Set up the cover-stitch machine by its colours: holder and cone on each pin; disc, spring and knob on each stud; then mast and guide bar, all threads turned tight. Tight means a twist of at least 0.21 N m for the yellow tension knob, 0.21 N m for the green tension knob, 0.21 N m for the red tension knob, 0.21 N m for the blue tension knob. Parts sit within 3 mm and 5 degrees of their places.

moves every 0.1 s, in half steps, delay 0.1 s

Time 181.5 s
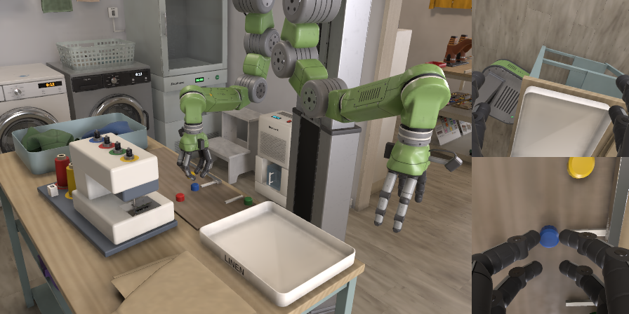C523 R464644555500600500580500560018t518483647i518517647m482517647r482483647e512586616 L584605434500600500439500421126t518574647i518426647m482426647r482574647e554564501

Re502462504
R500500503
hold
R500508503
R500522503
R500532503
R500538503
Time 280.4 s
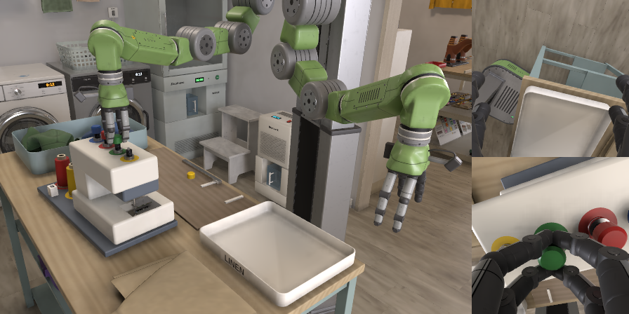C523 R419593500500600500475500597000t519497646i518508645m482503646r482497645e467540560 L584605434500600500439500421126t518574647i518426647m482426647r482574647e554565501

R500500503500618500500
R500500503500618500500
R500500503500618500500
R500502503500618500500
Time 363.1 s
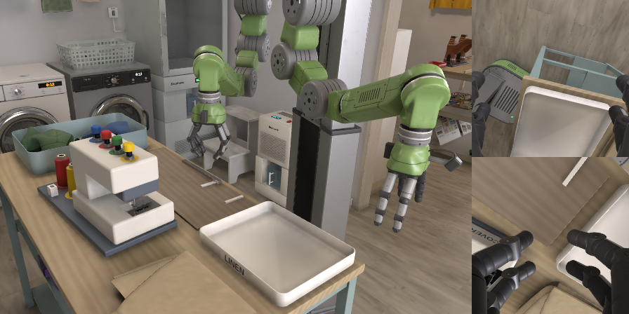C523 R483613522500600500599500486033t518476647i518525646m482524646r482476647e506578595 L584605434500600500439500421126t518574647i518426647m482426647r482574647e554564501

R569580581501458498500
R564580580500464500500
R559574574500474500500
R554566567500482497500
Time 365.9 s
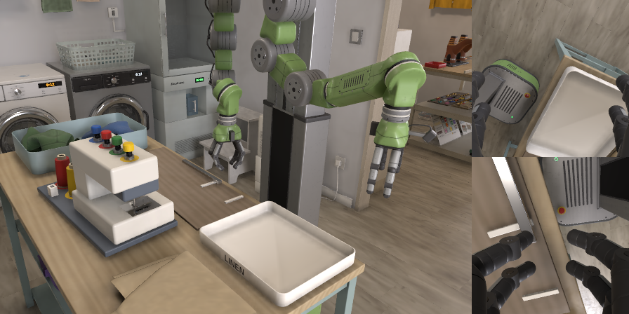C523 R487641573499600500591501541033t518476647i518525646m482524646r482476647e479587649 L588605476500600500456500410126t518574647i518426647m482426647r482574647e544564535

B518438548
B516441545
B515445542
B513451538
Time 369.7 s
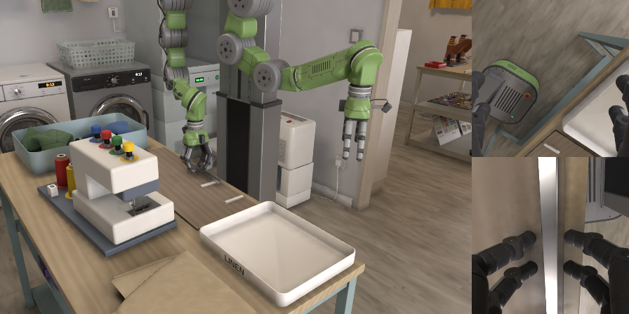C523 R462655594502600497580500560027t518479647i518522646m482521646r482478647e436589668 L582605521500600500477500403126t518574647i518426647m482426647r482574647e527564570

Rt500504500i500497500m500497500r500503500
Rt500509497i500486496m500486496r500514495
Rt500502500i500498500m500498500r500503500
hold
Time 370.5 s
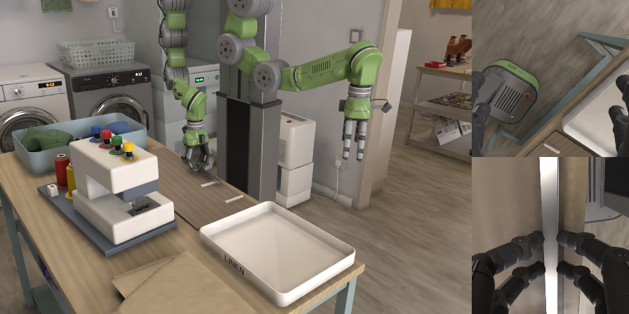C523 R462655594502600497580500560010t518488645i518514645m482513645r482487645e436589668 L582605521500600500477500403126t518574647i518426647m482426647r482574647e527564570

R491464498i500459472
R469446491500498503500
R443432486501494508500
R414426476502488517500
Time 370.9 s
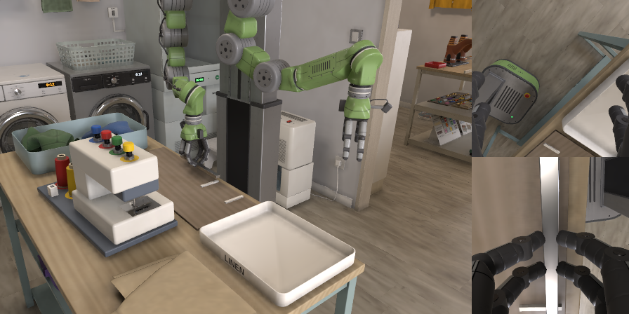C523 R458646592500600497579501561009t518488645i518513645m482513645r482488645e438587668 L582605521500600500477500403126t518574647i518426647m482426647r482574647e527564570

R395430469503482525500
R387436466503476535500
R385440466504470544500
R386442464506464551500
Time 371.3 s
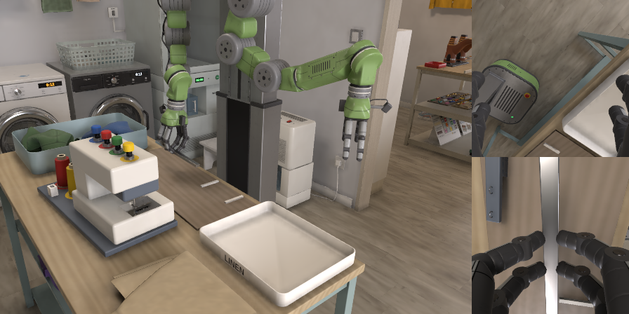C523 R435631585480598497567516572009t518488645i518513645m482513645r482488645e440584661 L582605521500600500477500403126t518574647i518426647m482426647r482574647e527564570

R390440462505462555500
R394436460504462556500
R399432457505462555500
R403426452505460555500
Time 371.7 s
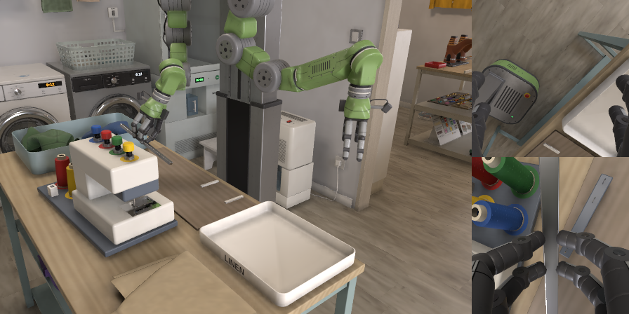C523 R411618576446584490535533588009t518488645i518513645m482513645r482488645e440582657 L582605521500600500477500403126t518574647i518426647m482426647r482574647e526564570

R407422450504460556500
R412418447503460555500
R417414443503460555500
R423412443503460555500
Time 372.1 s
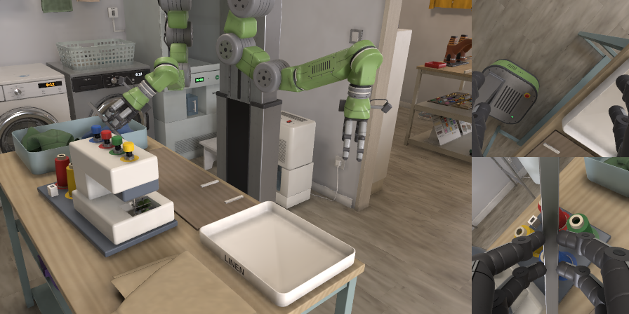C523 R390600564423558473494535593009t518488645i518513645m482513645r482488645e440583655 L582605521500600500477500403126t518574647i518426647m482426647r482574647e527564570

R427412441503460555500
R427418438504462554500
R425430437503462551500
R430462440502468542500
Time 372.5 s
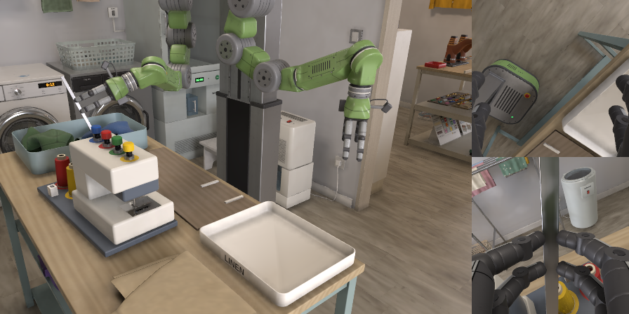C523 R376584551417531454460524588009t518488645i518513645m482513645r482488645e440584653 L582605521500600500477500403126t518574647i518426647m482426647r482574647e527564570

R438500446501474534500
R450548456501478531500
R462588468501480528500
R476612482501482521500
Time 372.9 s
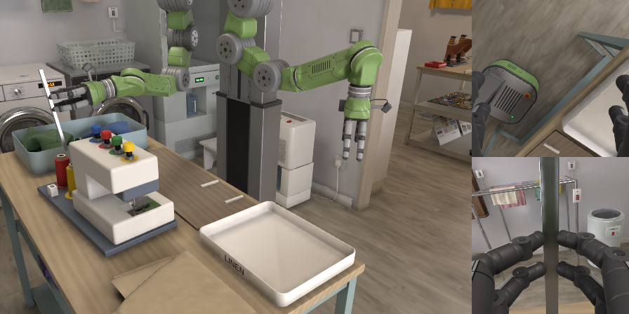C523 R361585537422507437438507578009t518488645i518513645m482513645r482488645e437587648 L582605521500600500477500403126t518574647i518426647m482426647r482574647e527564570

R487616490501486516500
R498594496501490508500
R501562498
R500530503
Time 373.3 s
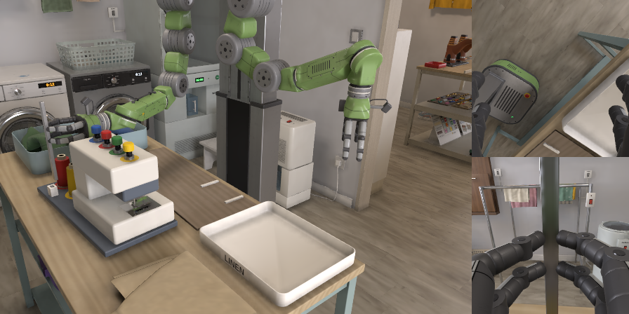C523 R359605535428500431431500572009t518488645i518513645m482513645r482488645e436590647 L582605521500600500477500403126t518574647i518426647m482426647r482574647e526564570

hold
hold
hold
hold
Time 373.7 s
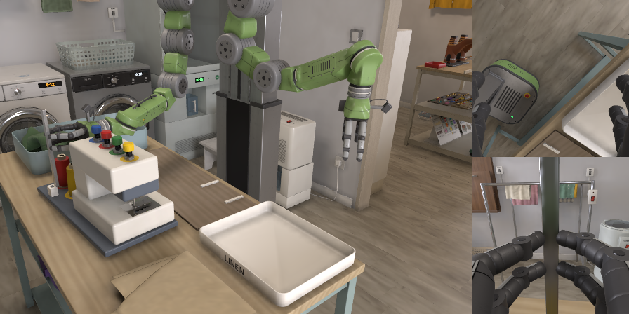C523 R359609535428501431431500572009t518488645i518513645m482513645r482488645e435591647 L582605521500600500477500403126t518574647i518426647m482426647r482574647e526564570

R486502512
R474504520
R474504520
R479506517
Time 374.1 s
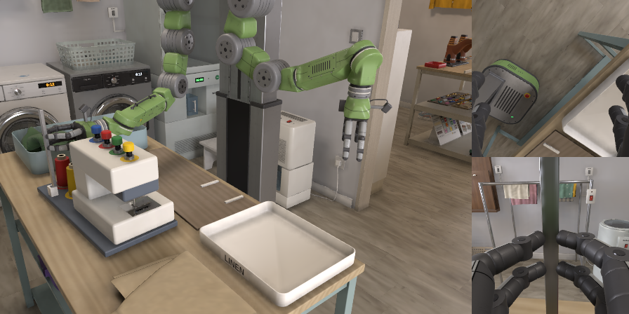C523 R356610537428501431431500572009t518488645i518513645m482513645r482488645e435591647 L582605521500600500477500403126t518574647i518426647m482426647r482574647e527564570

R487508510
R496508505
R500508503
R500510503
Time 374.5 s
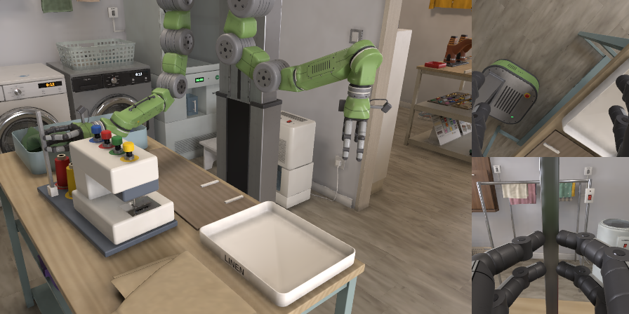C523 R353612538428501431431500572009t518488645i518513645m482513645r482488645e435591647 L582605521500600500477500403126t518574647i518426647m482426647r482574647e527564570

R500506503
hold
hold
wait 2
R502496501
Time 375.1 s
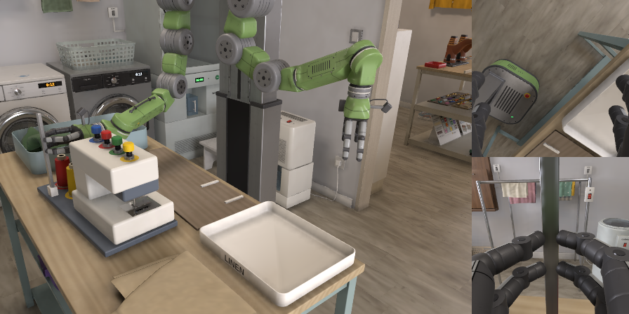C523 R353613538428501431431500572009t518488645i518513645m482513645r482488645e435591647 L582605521500600500477500403126t518574647i518426647m482426647r482574647e527564570

hold
R500498503
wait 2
R502508504
R502518504
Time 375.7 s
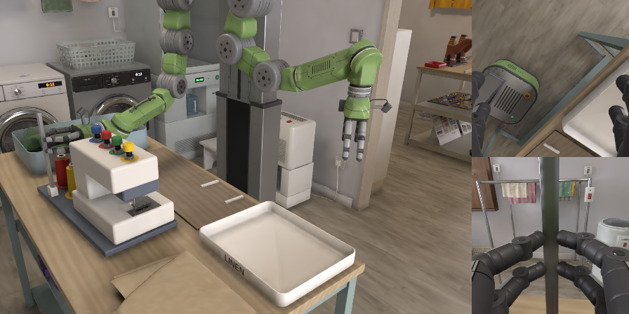C523 R354613538428501431431500572009t518488645i518513645m482513645r482488645e435591647 L582605521500600500477500403126t518574647i518426647m482426647r482574647e527564570

R502522504500502500500
R502522504
R500516503
R500512503
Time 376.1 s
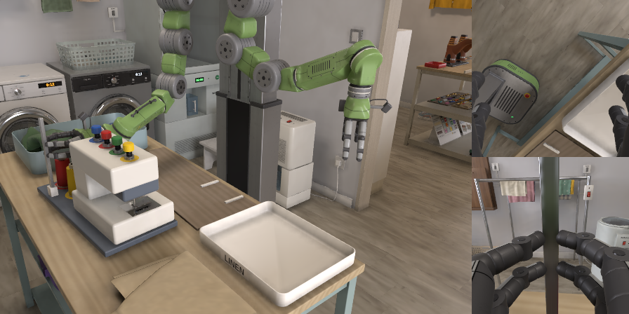C523 R354618538427500431431500573009t518488645i518513645m482513645r482488645e434591645 L582605521500600500477500403126t518574647i518426647m482426647r482574647e526564570

R500506503
R502502504
hold
hold
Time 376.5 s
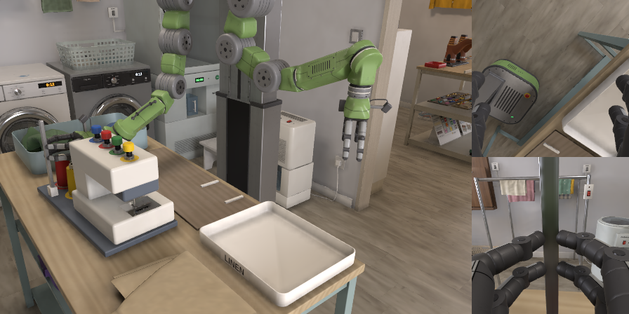C523 R354619539427500431431499573009t518488645i518513645m482513645r482488645e434591645 L582605521500600500477500403126t518574647i518426647m482426647r482574647e526564570

R500502503500500500500t500522488i500467480m500467480r500532481
Rt500508497i500487495m500487495r500512495
Rt500499500i500500501m500500501r500500501
Rt500499500i500501500m500501500r500499500
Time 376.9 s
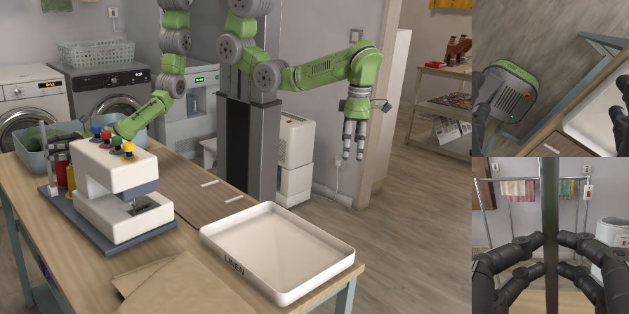C523 R354619539427500431431499573010t518488645i518514645m482513645r482487645e434591645 L582605521500600500477500403126t518574647i518426647m482426647r482574647e526564570

Rt500499499i500501499m500501499r500499499
Rt500499499i500501499m500501499r500499499
Rt500494500i500505500m500505500r500494500
Rt500491501i500510501m500510501r500490501
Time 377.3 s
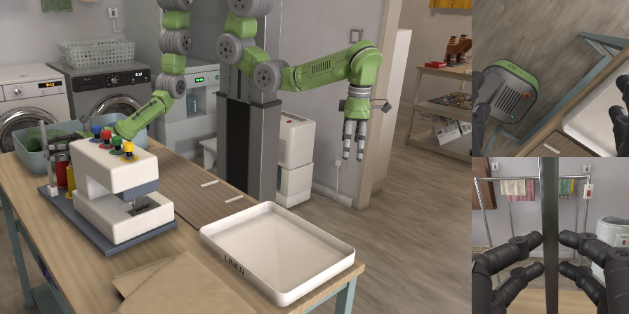C523 R354619539427500431431499573016t518485645i518516645m482516645r482485645e434591645 L582605521500600500477500403126t518574647i518426647m482426647r482574647e527564570

Ri500508501m500508501
Rt500495501
R501498506
R510496513
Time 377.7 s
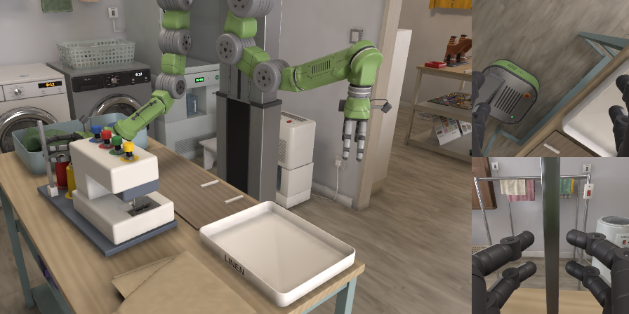C523 R354619539427500431431499573033t518476646i518525646m482524646r482476646e434591645 L582605521500600500477500403126t518574647i518426647m482426647r482574647e527564570

R523494526
R539490538498504496500
R549486548499510489500
R555484553496520476500
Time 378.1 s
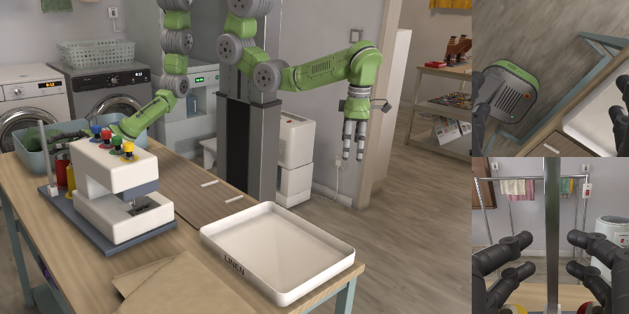C523 R360618545426502433433502574034t518475646i518525646m482525646r482475646e439592655 L582605521500600500477500403126t518574647i518426647m482426647r482574647e527564570

R558486555492530461500
R558490555492540448500
R558494553492548438500
R558502553492552433500
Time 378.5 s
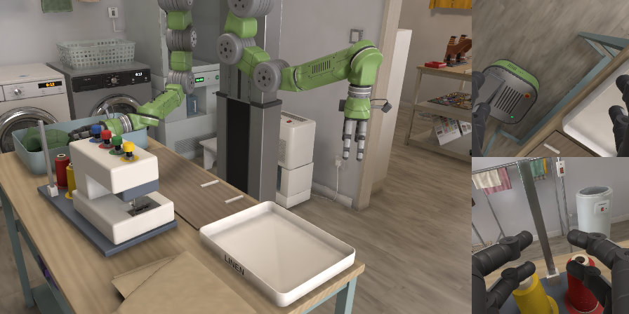C523 R372616557416525452457523587034t518475646i518525646m482525646r482475646e441590662 L582605521500600500477500403126t518574647i518426647m482426647r482574647e527564570

R556510551493554431500
R553518552491554430500
R550524549491554430500
R548528550491556430500
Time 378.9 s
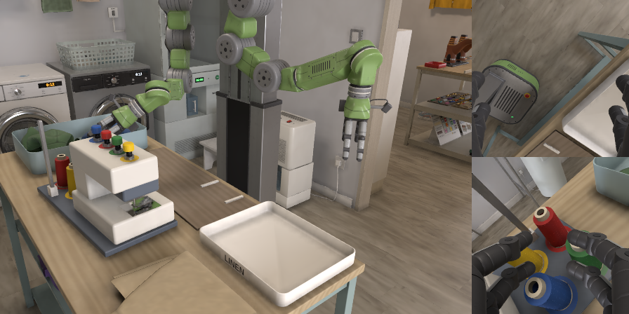C523 R384619568423560478502537593034t518475646i518525646m482525646r482475646e440589658 L582605521500600500477500403126t518574647i518426647m482426647r482574647e526564570

R546530548492556428500
R546534548492556428500
R545536550493556431500
R545544550494550437500e500494510
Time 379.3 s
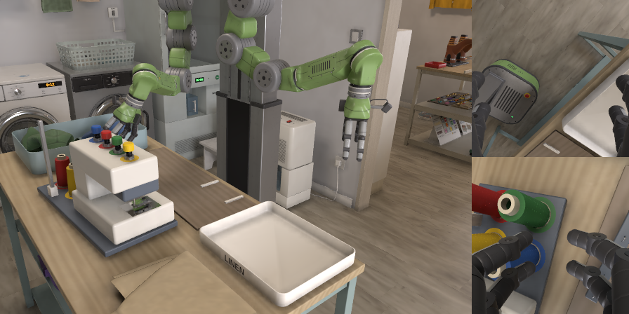C523 R396627579460592497555527579034t518475646i518525646m482525646r482475646e439587653 L582605521500600500477500403126t518574647i518426647m482426647r482574647e526564570

R548552552495542448500
R540552546497530465500
R527544531499516482500
R513530515
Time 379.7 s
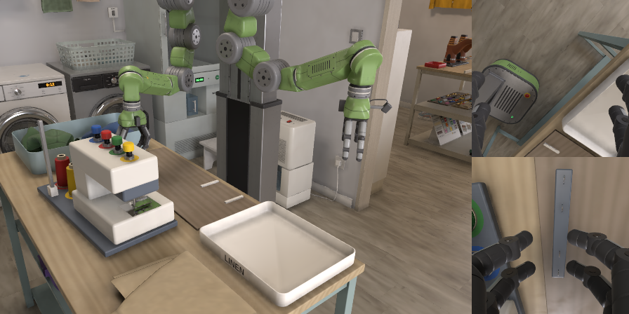C523 R407639590498600500583501556034t518475646i518525646m482525646r482475646e441587659 L582605521500600500477500403126t518574647i518426647m482426647r482574647e526564570

R504514505498502499500
hold
hold
hold
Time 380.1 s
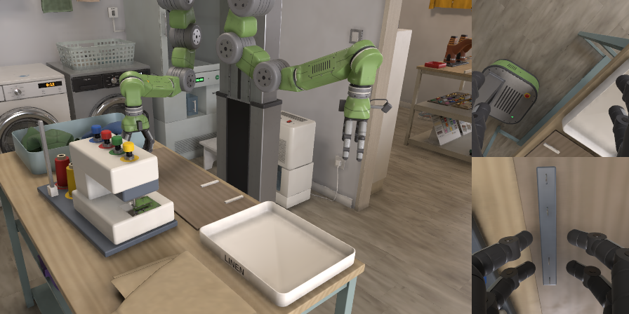C523 R409641591500600499584500555034t518475646i518525646m482525646r482475646e442588660 L582605521500600500477500403126t518574647i518426647m482426647r482574647e526564570

hold
hold
R499500502
hold
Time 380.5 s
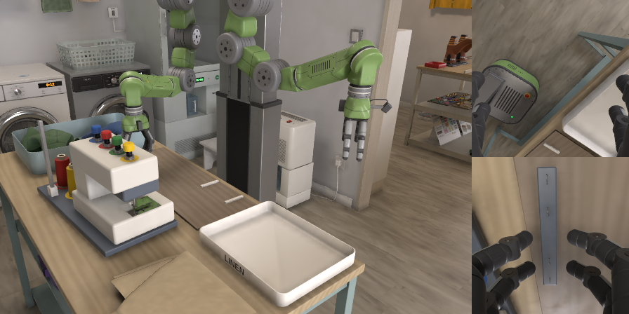C523 R409641591500600500584500555034t518475646i518525646m482525646r482475646e442588660 L582605521500600500477500403126t518574647i518426647m482426647r482574647e526564570

hold
R499500502
hold
hold
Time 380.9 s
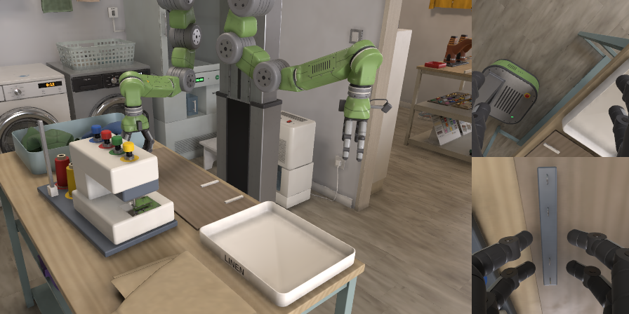C523 R409642591500600500584500555034t518475646i518525646m482525646r482475646e442588660 L582605521500600500477500403126t518574647i518426647m482426647r482574647e526564570

R497516500500502500500
R496532502
R496540502500502500500
R499542502
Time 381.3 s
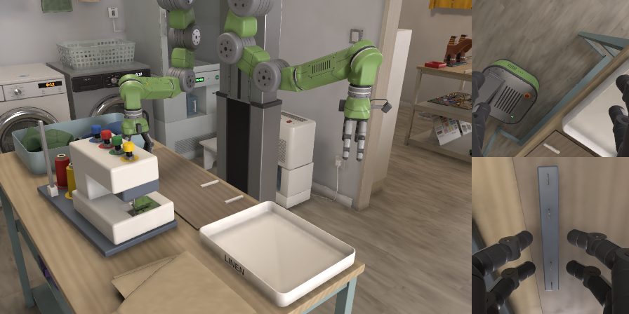C523 R408645591500600500584500554034t518475646i518525646m482525646r482475646e442588660 L582605521500600500477500403126t518574647i518426647m482426647r482574647e526564570

R499534502
R500522503
R500510503
hold
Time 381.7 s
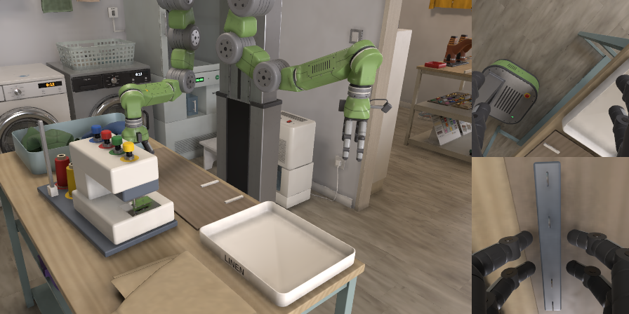C523 R408653591500600500584500554034t518475646i518525646m482525646r482475646e442589660 L582605521500600500477500403126t518574647i518426647m482426647r482574647e526564570

R499500502
hold
Rt500502500i500498500m500498500r500502500
Rt500508500i500493500m500492500r500508500
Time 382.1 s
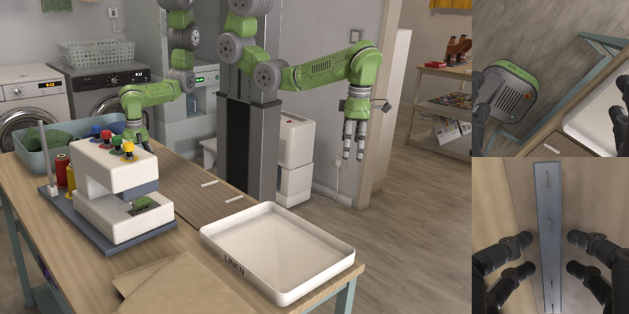C523 R408653591500600500584500554034t518475646i518525646m482525646r482475646e442589660 L582605521500600500477500403126t518574647i518426647m482426647r482574647e526564570

Rt500503500i500498500m500498500r500502500
Rt500509497i500487496m500487496r500513496
Rt500502500i500499500m500498500r500502500
Rt500503501i500498501m500497501r500499501
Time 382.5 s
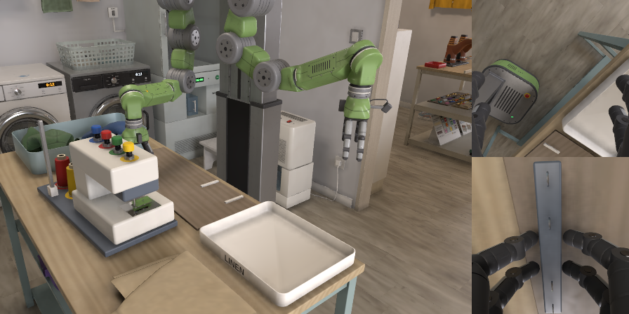C523 R408653591500600500584500554019t518482645i518517645m482517645r482483645e442589660 L582605521500600500477500403126t518574647i518426647m482426647r482574647e526564570

Rt500509497i500486496m500486495r500514495
Rt500522489i500468483m500468483r500532483
R500498503t500530481i500457471m500458471r500543471
R499484502t500529482i500459472m500459472r500542473
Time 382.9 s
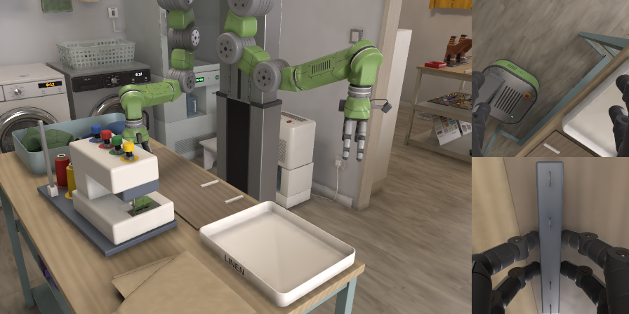C523 R408653591500600500584500554016t518484646i518516646m482516645r482484645e442589660 L582605521500600500477500403126t518574647i518426647m482426647r482574647e526564570

R498466499t500528483m500460473r500541474
R494440495m500459473
R486416489
R472400474
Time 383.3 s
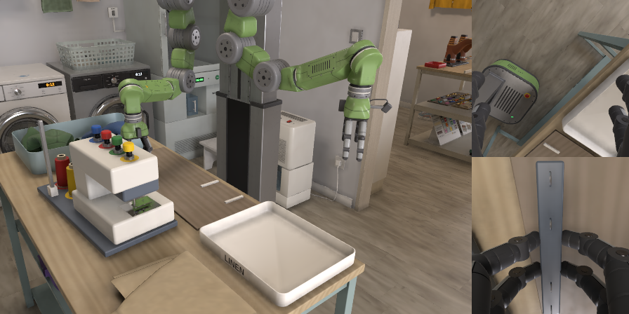C523 R407645590500600500584500554015t518485645i518516645m482516645r482485645e441588659 L582605521500600500477500403126t518574647i518426647m482426647r482574647e526564570

R459392458
R446392445
R439398435
R436408430501494498500
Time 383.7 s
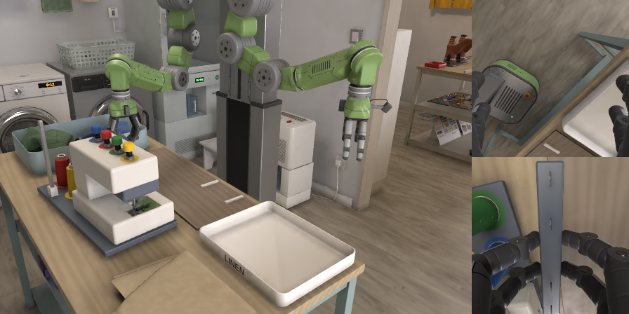C523 R399623582500600499584500554015t518485645i518516645m482516645r482485645e434583647 L582605521500600500477500403126t518574647i518426647m482426647r482574647e526564570

R434414426500488500500
R432420422499484502500
R430428418499482502500
R430436415500482500500r500540475
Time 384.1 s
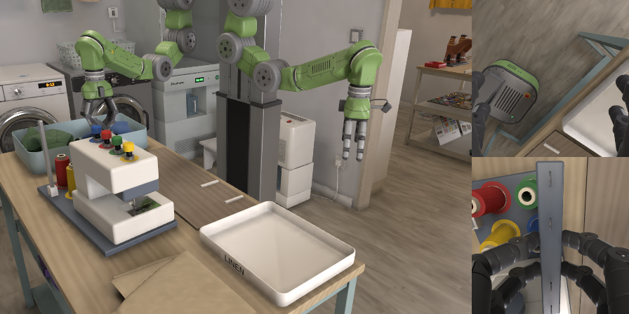C523 R385604564501600500580499560015t518485645i518516645m482516645r482485645e422568626 L582605521500600500477500403126t518574647i518426647m482426647r482574647e526564570

R429438412499484502500
R434444416499490502500
R442450425
R456462443
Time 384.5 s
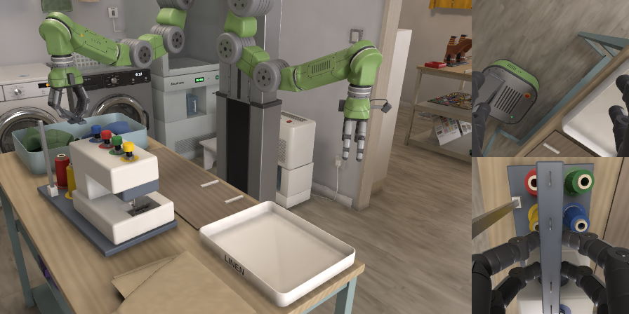C523 R368590543501600502573498569015t518485645i518516645m482516645r482484645e406549602 L581605521500600500477500403126t518574647i518426647m482426647r482574647e526564570

R471476465
R487488485
hold
Re507472511
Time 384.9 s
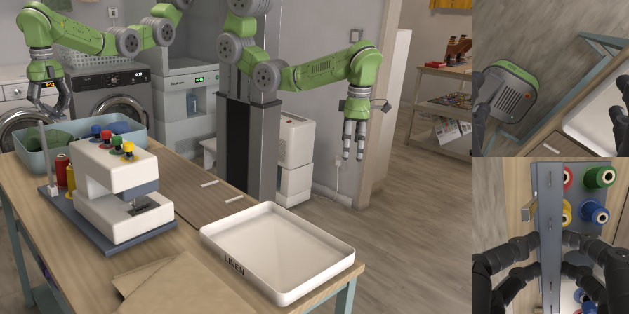C523 R363585535501600501573499569015t518485645i518516645m482516645r482485645e402544598 L582605521500600500477500403126t518574647i518426647m482426647r482574647e526564570

Re507470511
hold
hold
R479502507
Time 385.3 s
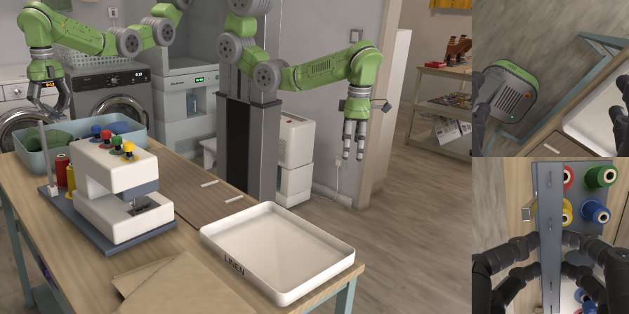C523 R363585535500600500573499569015t518485645i518516645m482516645r482485645e402544598 L582605521500600500477500403126t518574647i518426647m482426647r482574647e526564570

R459502511497498500500
R450502512i500458472m500459472r500539476
R453502512500498500500
R468506508
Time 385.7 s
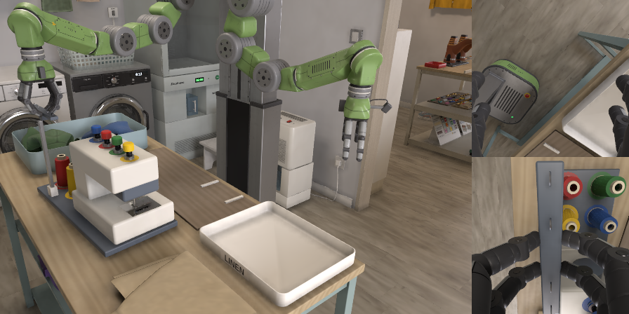C523 R354586537501600500572500569015t518485645i518516645m482515645r482484645e398543598 L582605521500600500477500403126t518574647i518426647m482426647r482574647e526564570

R489512504
R500514503
R502510504
hold
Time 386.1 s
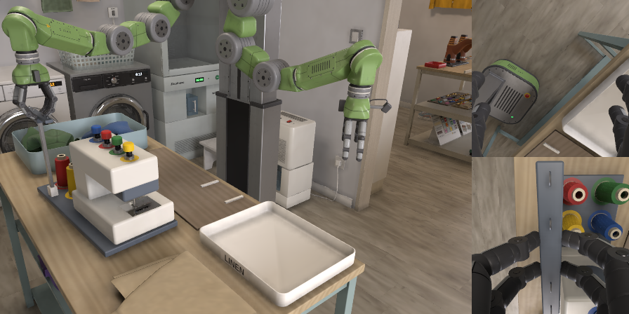C523 R352589537500600500572500570015t518485645i518516645m482515645r482484645e396542598 L582605521500600500477500403126t518574647i518426647m482426647r482574647e527564570

hold
hold
hold
hold
R502498504
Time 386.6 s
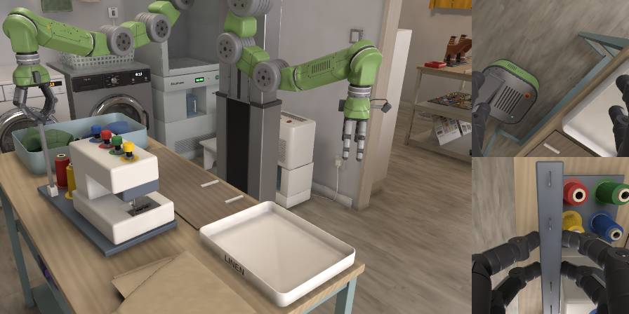C523 R352589537500600500572500570015t518485645i518516645m482515645r482484645e396542598 L582605521500600500477500403126t518574647i518426647m482426647r482574647e526564570

hold
R502498504
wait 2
R500504503
R500510503
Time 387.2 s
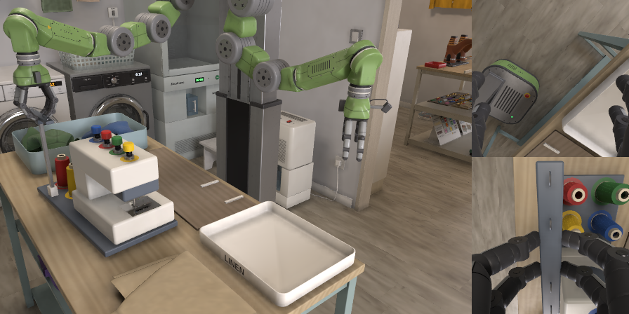C523 R352590537500600500572500570015t518485645i518516645m482515645r482484645e397543598 L582605521500600500477500403126t518574647i518426647m482426647r482574647e526564570

R502512504
R500510503
Ri500458471r500539477
hold
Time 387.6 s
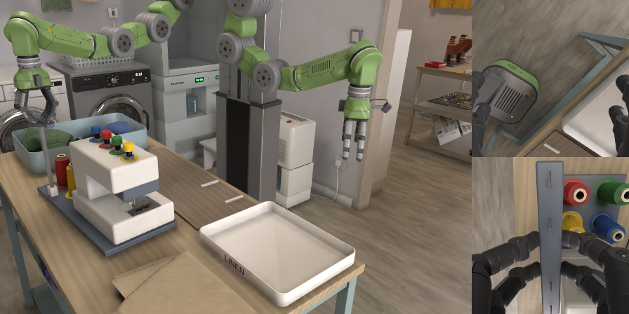C523 R352592537500600500572500570015t518485645i518516645m482515645r482484645e397544598 L582605521500600500477500403126t518574647i518426647m482426647r482574647e526564570

R501502506
hold
Rt500522489i500467481m500467481r500531485
Rt500508497i500487495m500488495r500511496
Rt500499500i500500501m500500501r500500501
Rt500499500i500501500m500501500r500499500
Rt500499500i500501500m500501500r500499500
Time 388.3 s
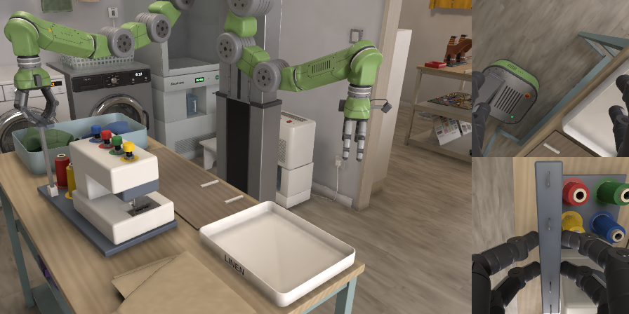C523 R352591537500600500572500570018t518483645i518517645m482516645r482483646e397544598 L582605521500600500477500403126t518574647i518426647m482426647r482574647e526564570

Rt500499499i500502499m500502499r500499499
R500502503t500495500i500505500m500506500r500495500
Rt500492501i500507501m500508501r500493501
Rt500494501m500506501
